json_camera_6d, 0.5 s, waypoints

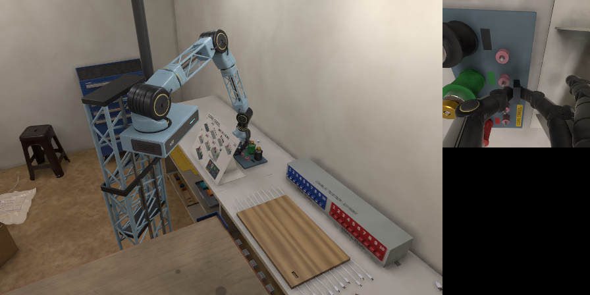R 116 13 2012, -8 73 68, -91 23 -35, 8, tips 0 -16 176, 30 95 176, 0 15 178, -30 99 175. Base. Camera 1156, -2 -85 -53
{"arm": {"position": [0.116, 0.013, 2.012], "rotation": [0.415, 0.646, -0.641, -0.906, 0.233, -0.353], "gripper": 0.008, "thumb": [0.000, -0.016, 0.176], "index": [0.030, 0.095, 0.176], "middle": [0.000, 0.015, 0.178], "ring": [-0.030, 0.099, 0.175]}, "base": [0.000, 0.000, 0.000]}

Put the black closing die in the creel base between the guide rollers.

{"arm": {"position": [0.116, 0.014, 2.016], "rotation": [0.427, 0.604, -0.673, -0.903, 0.242, -0.356], "gripper": 0.000, "thumb": [0.000, -0.012, 0.175], "index": [0.030, 0.095, 0.176], "middle": [0.000, 0.006, 0.174], "ring": [-0.030, 0.099, 0.175]}, "base": [0.000, 0.000, 0.000]}
